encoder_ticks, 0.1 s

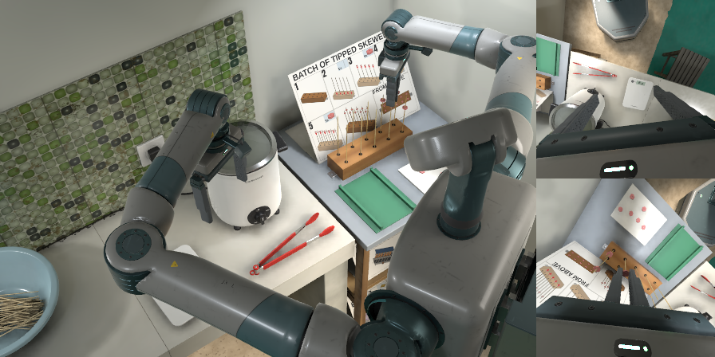R joints 27 81 -31 83 83 -85 -8, 470 -713 215, 0 0 -100, -10 100 0, 15. L joints 97 11 -84 92 -83 97 -98, 577 -38 411, 0 0 -100, 0 100 0, 128. Torso joints 814. Base. Camera -92 690 1518, 41 -54 -74, -85 -53 -8
2356,2973,1692,2987,2989,1082,1952,15,3156,2175,1089,3097,1109,3150,930,128,814,0,0,2048

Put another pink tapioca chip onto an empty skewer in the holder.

2355,2973,1692,2985,2990,1082,1950,30,3156,2175,1089,3096,1109,3150,930,128,814,0,0,2048
